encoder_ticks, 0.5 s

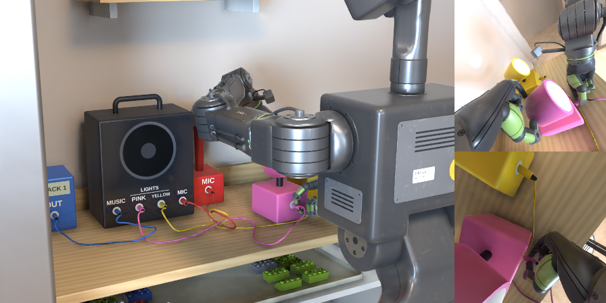R joints 56 44 -69 109 -114 69 -19, 474 -72 38, 26 84 -48, 2 -50 -87, 0, tips 18 35 106, 19 54 109, 7 45 63, -10 43 55, -22 42 51. L joints 88 3 -79 45 106 -70 -41, 582 -69 160, -5 1 -100, -16 99 2, 32, tips 16 -16 107, 15 -82 107, 6 -44 67, -10 -42 60, -22 -40 55. Torso joints 460. Base. Camera -913 879 627, 85 -46 -25, -48 -88 0
2684,2544,1263,3289,749,2829,1830,0,18,35,106,19,54,109,7,45,63,-10,43,55,-22,42,51,3047,2078,1148,2561,3252,1253,1578,32,16,-16,107,15,-82,107,6,-44,67,-10,-42,60,-22,-40,55,460,0,0,2048

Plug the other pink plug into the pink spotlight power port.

2708,2512,1270,3230,799,2869,1831,0,22,61,87,26,27,84,7,45,62,-10,43,55,-21,42,51,3037,2085,1140,2584,3243,1261,1591,17,16,-20,107,17,-74,107,6,-44,66,-10,-42,60,-21,-41,53,459,0,0,2048
